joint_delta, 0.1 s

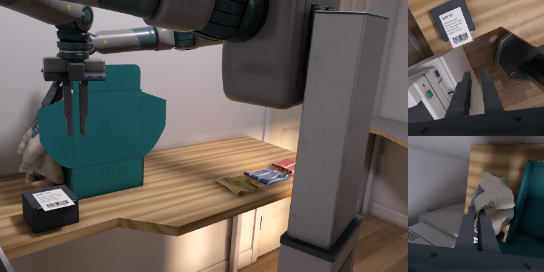R joints 80 4 -92 66 -92 52 78, 718 183 246, 16 50 -85, -25 -81 -53, 6. L joints 108 63 -119 141 -95 76 46, 399 303 291, 0 0 -100, -50 -87 0, 18. Torso joints 898. Base. Camera -346 867 547, 54 -80 -27, -82 -57 6

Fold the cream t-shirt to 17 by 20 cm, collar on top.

R503547494563491501521498 L500500500500500500500500 B500500500
